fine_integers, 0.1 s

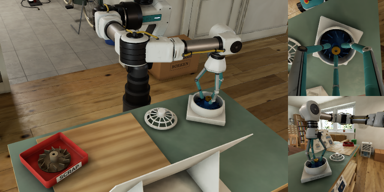R 444 138 78, 1 1 -100, 72 70 1, 38, tips 0 -26 200, 22 12 200, -22 13 200. Camera 1292 -591 826, -73 36 -58, 40 91 6
44450,13776,7813,12251,28897,143,3835,0,-2569,19969,2220,1234,20004,-2224,1274,19966

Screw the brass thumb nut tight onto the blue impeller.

44519,13773,7825,12269,28890,130,3079,0,-2169,19969,1720,984,20004,-1824,1024,19966
